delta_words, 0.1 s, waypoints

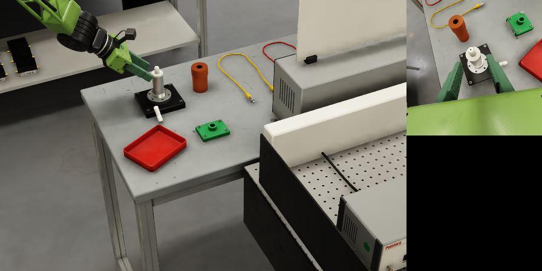R -187 1077 1580, 71 69 17, 23 0 -97, 50. Camera 1191, -2 64 77, 100 3 0

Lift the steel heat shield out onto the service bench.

R down 10 tipaway 0
